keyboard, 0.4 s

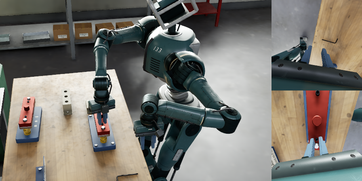R -130 1030 1269, -1 100 1, 89 0 45, 15. L 70 986 1065, 0 100 1, -98 0 -22, 32. Base. Camera 1154, 1 56 83, 100 -2 0

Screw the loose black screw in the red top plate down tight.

R> r2 q43 l1
